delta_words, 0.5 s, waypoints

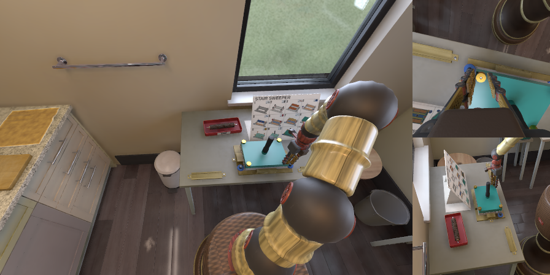R 458 854 482, 0 100 0, -95 0 -31, 33. Base. Camera 951, 0 80 60, 100 0 0

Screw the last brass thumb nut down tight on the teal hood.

R up 1 ccw 63 B500500500
